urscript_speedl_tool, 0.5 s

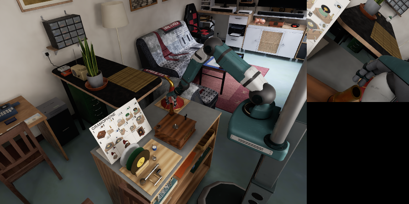R 74 903 1146, 2 100 -4, -68 4 73, 48, tips 15 15 124, 24 78 126, 7 79 125. Base. Camera 1107, -4 60 80, 100 7 0

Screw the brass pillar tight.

speedl(in_tool([0.005, 0.001, 0.004, 0.46, -0.86, -1.63]), a=5)
rq_move(127)
set_thumb([0.000, 0.000, 0.000])
set_index([0.000, 0.000, 0.000])
set_middle([0.000, 0.000, 0.000])
set_base([0.000, 0.000, 0.000])
